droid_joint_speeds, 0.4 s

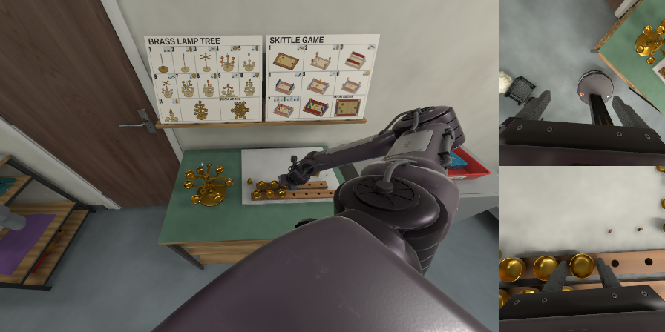R joints 64 87 -115 104 -22 -28 129, 365 -494 46, 33 -23 -91, -57 -82 0, 52. L joints 161 38 -136 111 -81 50 144, 416 231 503, 0 0 -100, 0 -100 0, 110. Torso joints 846. Base. Head -39 50. Camera 114 -50 753, 50 -40 -77, -62 -78 0

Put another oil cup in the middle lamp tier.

[-0.01, 0.00, 0.00, 0.00, 0.02, -0.01, -0.01, 0.72, 0.00, 0.00, 0.00, 0.00, 0.00, 0.00, 0.00, 0.00, 0.000, 0.000, 0.000, 0.000, 0.00, 0.00]
